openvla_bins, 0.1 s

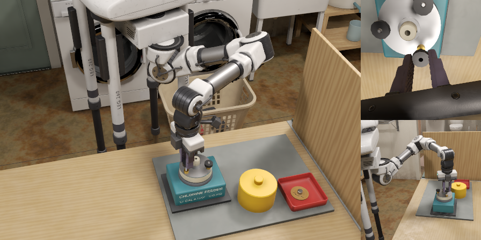R 18 121 1314, 0 76 65, 49 56 -66, 23. Base. Camera 1110, 0 -76 -65

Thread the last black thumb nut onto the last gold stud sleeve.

128 129 129 128 128 128 23 128 128 128
